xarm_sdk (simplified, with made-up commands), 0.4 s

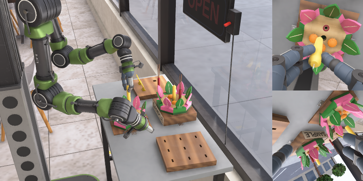R 419 -294 164, 26 74 -62, -68 59 42, 78, tips 0 -48 146, 12 47 147, -12 47 147. L 426 -27 192, -1 6 -100, 13 -99 -6, 7, tips 0 12 145, 12 -12 147, -12 -12 147. Base. Camera 159 -1406 986, 19 85 -50, 97 -24 -4
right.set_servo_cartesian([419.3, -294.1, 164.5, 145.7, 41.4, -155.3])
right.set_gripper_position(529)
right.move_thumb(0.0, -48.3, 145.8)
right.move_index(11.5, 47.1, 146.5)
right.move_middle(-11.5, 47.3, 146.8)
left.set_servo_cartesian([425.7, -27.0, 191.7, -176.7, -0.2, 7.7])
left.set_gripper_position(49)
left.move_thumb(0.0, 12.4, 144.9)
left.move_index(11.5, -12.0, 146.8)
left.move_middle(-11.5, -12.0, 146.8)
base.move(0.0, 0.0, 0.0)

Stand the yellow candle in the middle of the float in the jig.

right.set_servo_cartesian([419.4, -293.9, 164.5, 145.7, 41.4, -155.2])
right.set_gripper_position(535)
right.move_thumb(0.0, -48.6, 145.8)
right.move_index(11.5, 48.0, 147.2)
right.move_middle(-11.5, 48.0, 146.7)
left.set_servo_cartesian([416.3, -43.7, 144.3, -177.1, 0.0, 7.7])
left.set_gripper_position(0)
left.move_thumb(0.0, 2.9, 141.4)
left.move_index(11.5, -3.3, 143.7)
left.move_middle(-11.5, -3.2, 143.7)
